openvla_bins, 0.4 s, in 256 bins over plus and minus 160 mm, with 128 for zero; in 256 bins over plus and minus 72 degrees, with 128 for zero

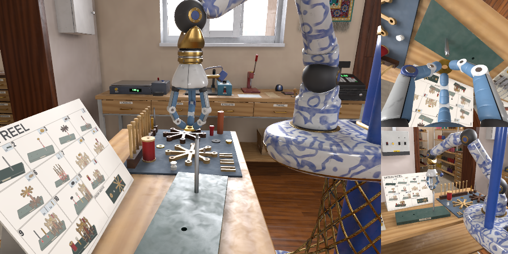R -2 -10 675, -1 96 29, -12 29 -95, 19, tips 0 -15 145, 16 9 146, -16 8 145. Base. Camera 405, 0 -96 -28

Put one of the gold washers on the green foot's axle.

126 129 126 128 128 128 7 128 124 130 133 130 131 123 130 132 128 128 128
